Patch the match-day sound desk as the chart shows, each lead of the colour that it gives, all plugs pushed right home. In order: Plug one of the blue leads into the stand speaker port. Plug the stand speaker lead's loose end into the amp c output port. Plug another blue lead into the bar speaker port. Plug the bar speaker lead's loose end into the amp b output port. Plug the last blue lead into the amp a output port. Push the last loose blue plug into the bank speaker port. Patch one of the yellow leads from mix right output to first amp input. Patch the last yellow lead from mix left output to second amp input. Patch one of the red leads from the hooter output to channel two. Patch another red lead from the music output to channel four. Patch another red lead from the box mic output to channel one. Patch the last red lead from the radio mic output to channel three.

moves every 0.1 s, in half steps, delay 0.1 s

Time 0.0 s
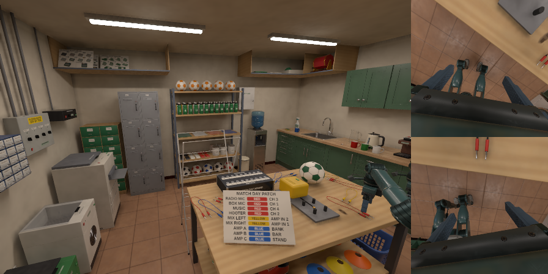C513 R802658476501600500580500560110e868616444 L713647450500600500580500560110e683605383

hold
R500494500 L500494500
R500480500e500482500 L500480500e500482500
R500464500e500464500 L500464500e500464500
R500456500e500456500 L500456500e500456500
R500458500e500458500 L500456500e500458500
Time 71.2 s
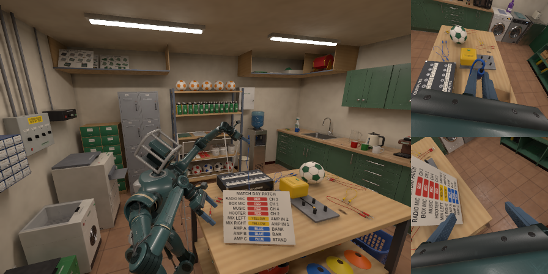C513 R510634422571570491487500401110e448631365 L582582553585552507507501400013e492597592

L561502504501500496500
L563502504
L565502505499502496500
L565502505
L563502506501500498500
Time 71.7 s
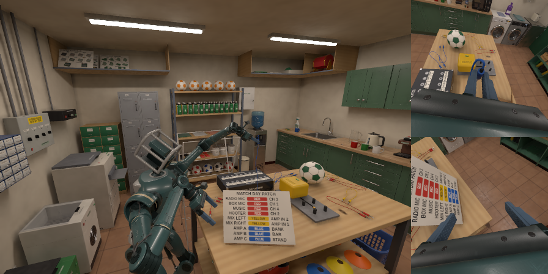C513 R510634422571570491487500401110e448631365 L600583555587550506506501400013e499597582

L556504503501500498500
L550510503501502496500
L538514503
L526516504
L515518501
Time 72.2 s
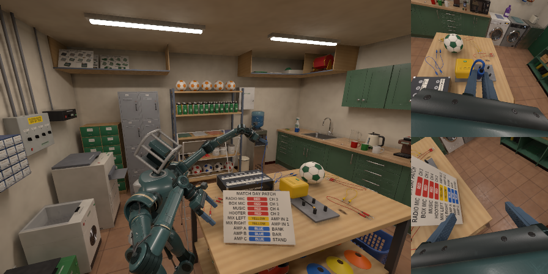C513 R510634422571570491487500401110e448631365 L614586556588548505505502400013e505599573

L506522499
L494524499500500502500
L481520498
L465516498499500502500
L452516495499500504500
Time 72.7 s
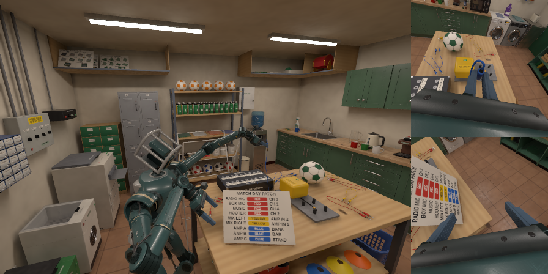C513 R510634422571570491487500401110e448631365 L613591555587549505505502400013e503601580

L443516493499500506500
L437516492499502506500e469498544
L435518493499502506500
L432522491500502508500
L432526491500500508500
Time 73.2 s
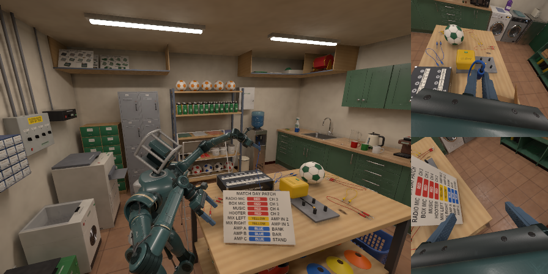C513 R510634422571570491487500401110e448631365 L596596553585553504504501400013e495603593

L432532491500500508500
L432536491500502508500
L432540491500502508500
L437546492500502508500
L443554493500502508500
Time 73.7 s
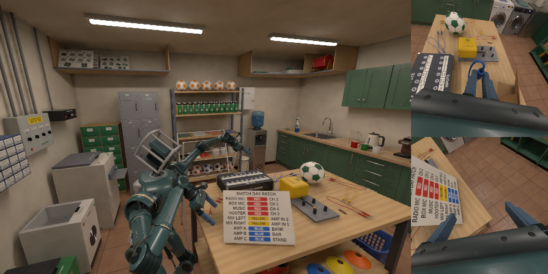C513 R510634422571570491487500401110e448631365 L577606551581558504503502400013e488608602

L454564494500500508500
L464574496500500508500e483524524
L476576502499498506500
L486572509499496504500
L502566524499492504500
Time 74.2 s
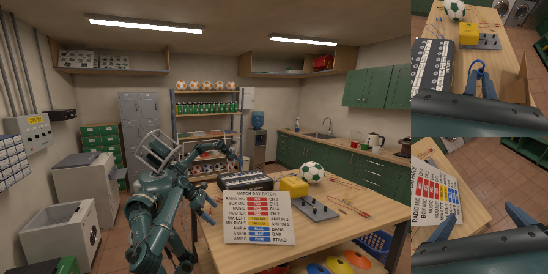C513 R510634422571570491487500401110e448631365 L566625551578563504504502400013e484615609

L519556539499488504500
L535544553501484504500
L546536563500482502500
L553532570500478500500
L556530573500478500500
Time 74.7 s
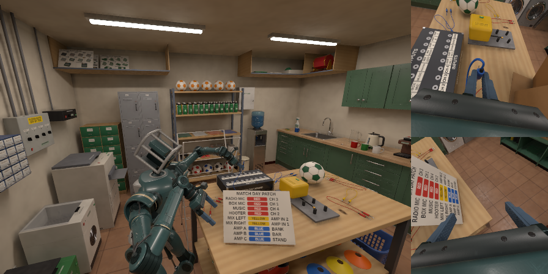C513 R510634422571570491487500401110e448631365 L575638564574565514518502402013e485621610

L553526570501480498500e509500494
L551524568501480498500
L551522570500484498500
L556526571500488500500
L556526573502492500500
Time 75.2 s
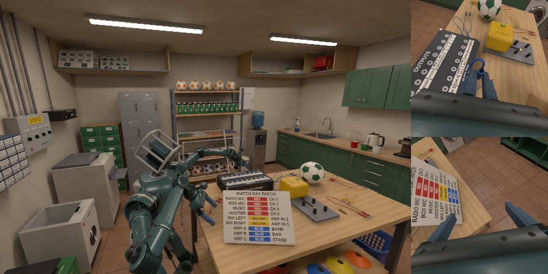C513 R510634422571570491487500401110e448631365 L590646584571565527535501406013e488622608

L556524571501496498500
L556522573500498498500
L556522573
L556522571
L555524567
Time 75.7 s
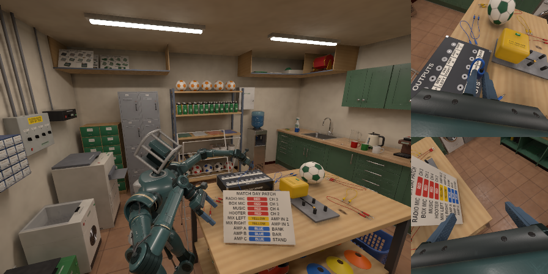C513 R510634422571570491487500401110e448631365 L606653604570565530538502408013e495624604

L547530559
L538536547
L526544531
L517550519
L508548508
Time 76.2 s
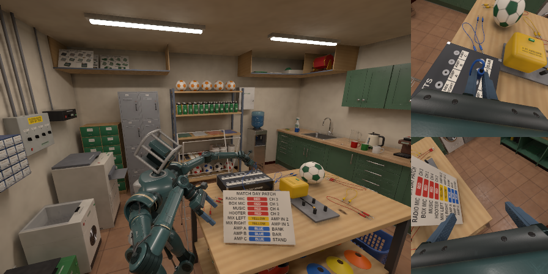C513 R510634422571570491487500401110e448631365 L616663618570565530538502408013e502629597

L502542501
L500528498
L500518498
hold
L500502500
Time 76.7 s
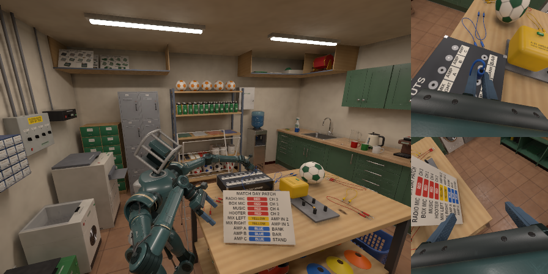C513 R510634422571570491487500401110e448631365 L617672618570565530538501407013e503632597

hold
hold
hold
hold
hold
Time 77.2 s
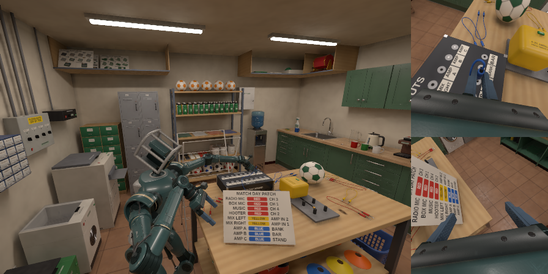C513 R510634422571570491487500401110e448631365 L617672618570565530538501407013e503632597

hold
hold
hold
hold
hold
L502508500501500498500
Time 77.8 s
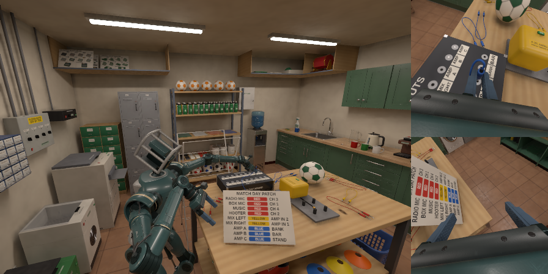C513 R510634422571570491487500401110e448631365 L617672618570565530538501407013e503632597

L503516497501500496500e502498500
L503520497501500496500
L503518495499500496500
L501518498500500498500
L502514500
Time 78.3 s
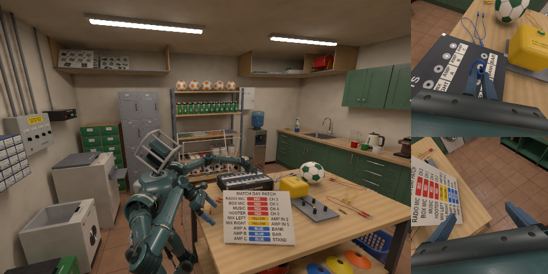C513 R510634422571570491487500401110e448631365 L617677617572562530538500408013e503633597

L500514500
L500514500
hold
L500502500500500500500
hold
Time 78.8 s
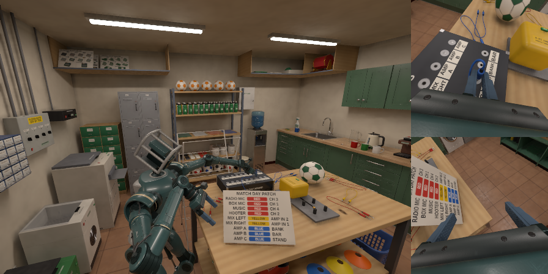C513 R510634422571570491487500401110e448631365 L618680617573562530538500407013e503634597

hold
L500508500
L500516500
L502520501
L504524501
L505526503
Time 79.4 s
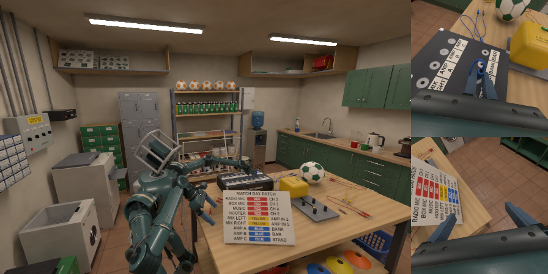C513 R509634422571570491487500401110e448631365 L618682617573562530538500407013e504636596

L505524503
L505530503
L505536503
L505540503
L505544503
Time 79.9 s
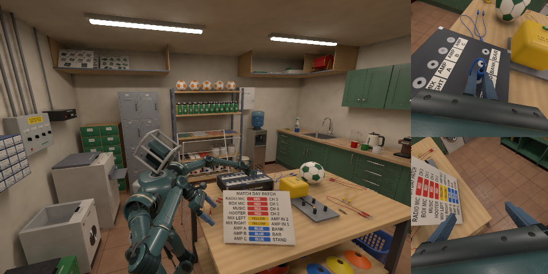C513 R509634422571569491487501401110e448631365 L618684618574560530538500408013e505637595

hold
hold
hold
hold
hold
L504530501498500509500
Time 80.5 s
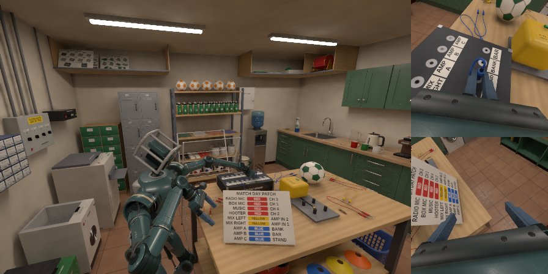C513 R509634422571569491487501401110e448631365 L618685618574560530538500408013e505638595

hold
hold
L502532501499500504500
L502532501500500502500
L502532501500500502500
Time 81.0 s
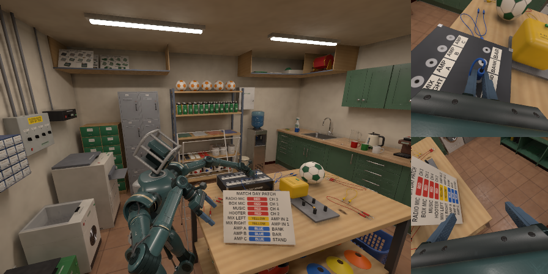C513 R509634422571569491487500401110e448631365 L618686618574560531538500408013e505638595

L502526501500502500500
hold
hold
hold
L500516500
L498506499501500504514
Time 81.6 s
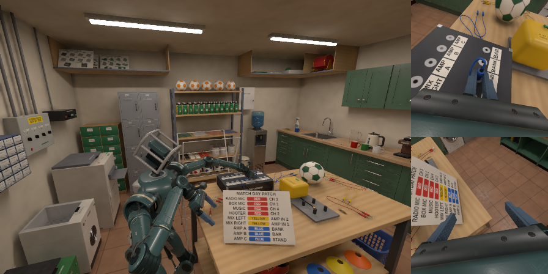C513 R509634422571569491487500401110e448631365 L618686618575558530538500407013e504638596

L496504499
hold
hold
L498498500
L491492496
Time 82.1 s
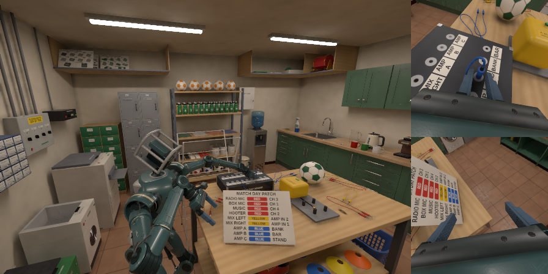C513 R510634422571570491487500401110e449631365 L618686617574559531538501407027e503637597

L479482490
L463470484
L450460479498498500503
L448456479489492498500
L453454482478486495500
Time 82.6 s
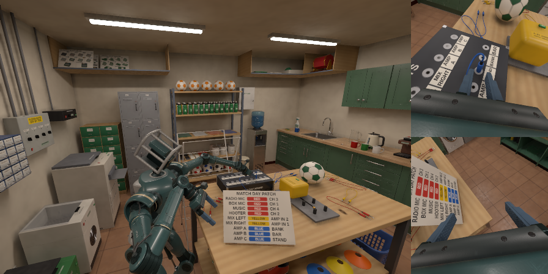C513 R510634422571570491487500401110e449631365 L608678614574560531539499408030e493632607

L464456488465476492500
L476460493453466491500
L483462496444460488500
L483462498441456487500
L483460498443456487500
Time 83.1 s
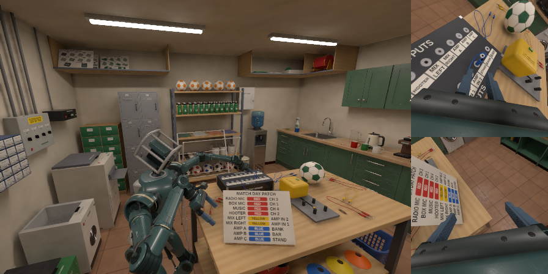C513 R510634422571570491487500401110e449631365 L600667611571565526561461432030e487631611

L483462498446456490500
L483462498444454490500
L483460498444454490500
L481462498445454492500e492484502
L479468499449454493500e493490504
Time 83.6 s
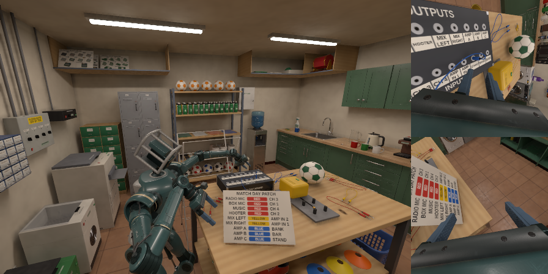C513 R510634422571570491487500401110e449632365 L595656611568571520573432492030e485629612

L475470500452454495500e489494505
L469478501452454497500e485498508
L467476498452452495500
L464476496450448495500
L463476498448448498500
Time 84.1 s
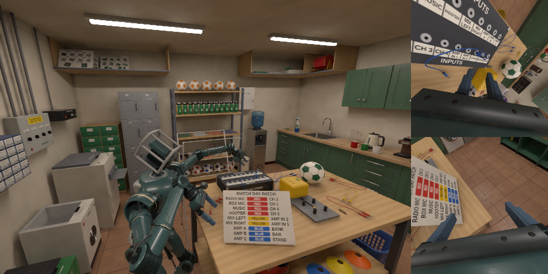C513 R510634422571570491487500401110e449631365 L587648610563576514559441555030e481629615

L465478498451450499500
L465476498451446499500
L462474497451444501500
L463476498453446503500
L469480499459452501500
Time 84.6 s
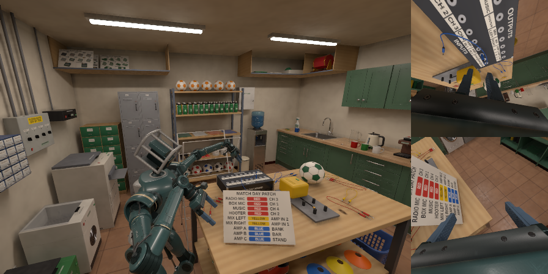C513 R510634422571570491487500401110e449631365 L577641610558581508518478596030e477629617

L477484499469462501500
L484490500480474501500
L492494500488488501500
hold
hold
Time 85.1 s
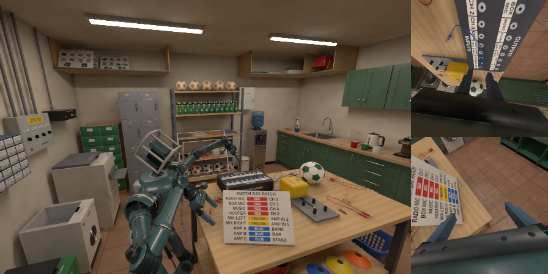C513 R510634422571570491487500401110e449631365 L572638610556583504492500600030e476629617

hold
B498501498
B494505491
B489511480
B483518469
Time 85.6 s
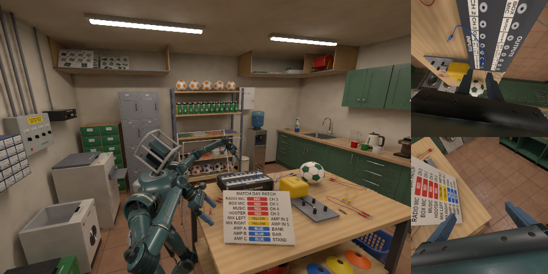C513 R506634422571570489484500401110e443631367 L574638608556583502496500600030e478629618

B477523461
B473527453
L498500501 B470531447
B467535441
B466536438
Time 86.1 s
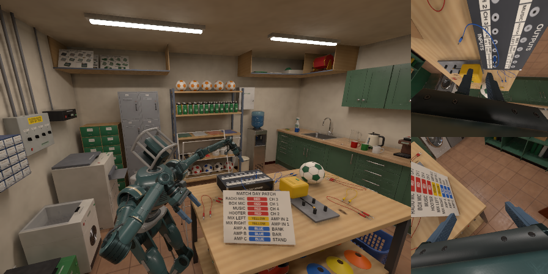C513 R481634427568570476466500406110e408631384 L582638596555583492514500599030e490629624

B465537437
B465537438
B466536439
B469533442
B472529449
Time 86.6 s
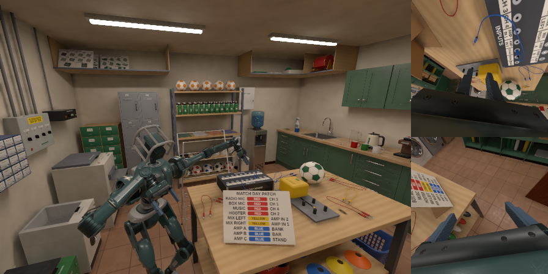C513 R450634439560569460445500417110e370631414 L589638580552583479537500593030e506629628

B475525456
B480521464
B485516473
B491509483
B496503493
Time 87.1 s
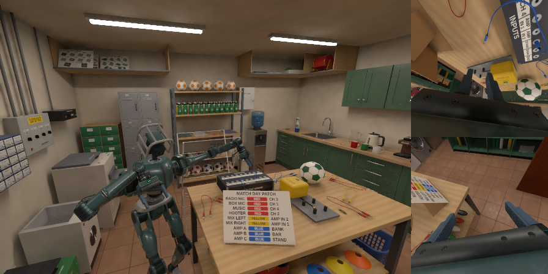C513 R436634448554570453435500424110e353631433 L591638570549583473549500587030e515629629

hold
hold
hold
hold
hold
hold
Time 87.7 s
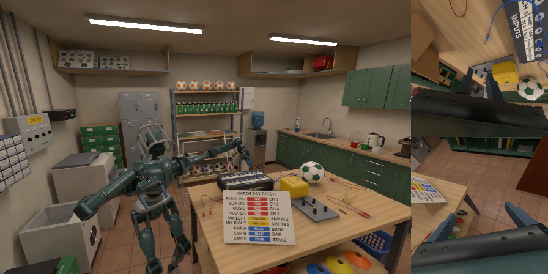C513 R436634447554570453435500424110e353631433 L591638570549583473549500587030e515629629

L504520501500500500503
L510542501500502500500
L516570501
L520590502500504500500
L524602504500504500500
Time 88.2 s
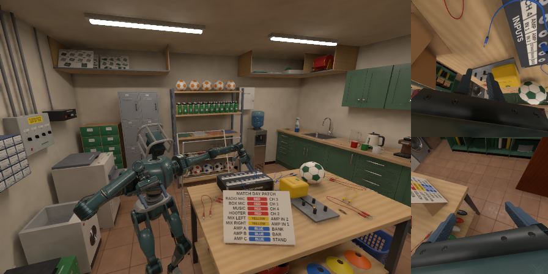C513 R436634447554570453435500424110e353631433 L594652570548583472550500586033e514633631

L524606504500504500500
L527612504500504500500
L528614502499504499500
L534606499
L535594498501502499500
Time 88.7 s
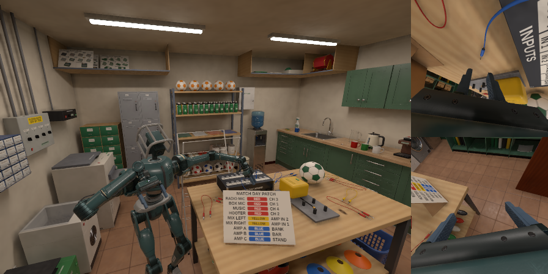C513 R436634448554570453435500424110e353631433 L602683571547583470553500585033e514637630

L528566496
L518538498500502500500
L508516497
hold
hold
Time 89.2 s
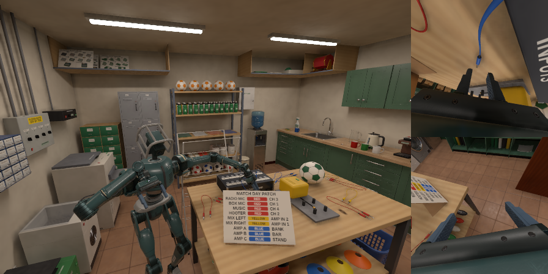C513 R436634447554570453434500424110e353631433 L606693570547583470554500584033e517638626

L500498500
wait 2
L508510494500498500500e505494489
Re499496501 L517522488e512494476
L522536482500498500500
L528542479
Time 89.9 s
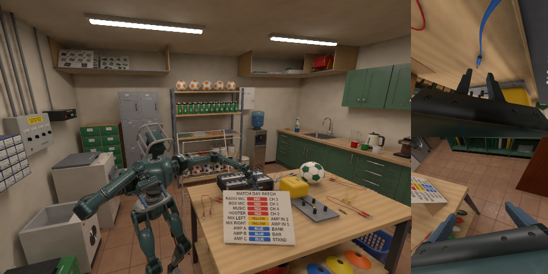C513 R436634448554570453435500424110e353631433 L609696568547583470553500585033e520638621

L530546477500496500500
L532546478
L522538485
L513532493
L507524496
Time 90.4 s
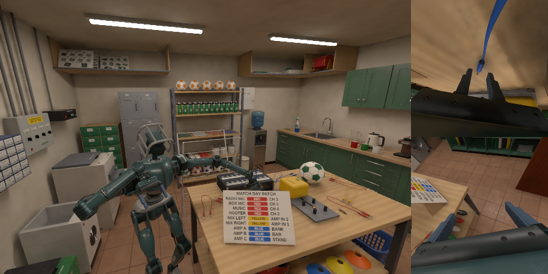C513 R436634447554570453435500424110e353631433 L616708563547583471552500586033e524643609

L503520497
L501518499500498500500
L501512501
L500506500
L500502500
